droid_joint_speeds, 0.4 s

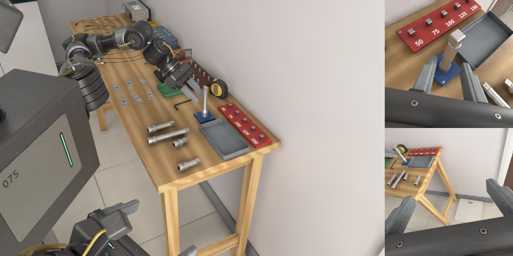R joints 92 45 -48 139 -61 3 -51, 420 -73 1091, 30 84 -46, 93 -36 -6, 110. L joints 106 133 -88 131 -59 7 -95, 278 581 889, 75 -9 -66, -11 -99 0, 37. Torso joints 589. Camera 558 -324 1525, -24 73 -64, 95 32 0

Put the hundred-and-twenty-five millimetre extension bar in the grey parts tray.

[0.00, 0.00, 0.00, 0.00, 0.00, 0.00, 0.00, 0.00, 0.06, -0.10, -0.22, -0.05, 0.11, -0.14, -0.03, 0.72, 0.000]
